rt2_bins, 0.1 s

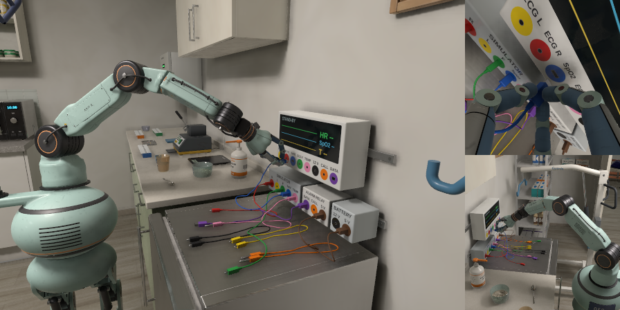R -358 -727 219, 2 -79 -62, -89 -29 35, 12, tips 0 -16 146, 7 4 143, -15 9 147. Base. Camera -1229 -205 483, 90 -35 -24, -37 -93 0

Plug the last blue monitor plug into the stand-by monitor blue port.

0 128 126 128 128 128 128 255 128 128 128 128 128 128 128 128 128 128 128 128
